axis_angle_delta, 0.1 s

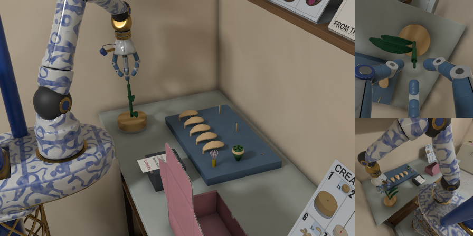R 365 337 238, 0 -1 -100, 23 97 -1, 36, tips 0 -26 146, 22 13 146, -22 13 146. Base. Camera 23 -1288 958, 27 83 -49, 94 -34 -4

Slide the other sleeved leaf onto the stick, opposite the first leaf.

position: 0.1 0.1 -0.5; rotation: 0.03 -0.74 0.67 0.1; gripper: 3.5; thumb: 0.0 0.0 0.0; index: -0.1 0.0 0.0; middle: 0.0 0.0 0.0
base: 0.0 0.0 0.0
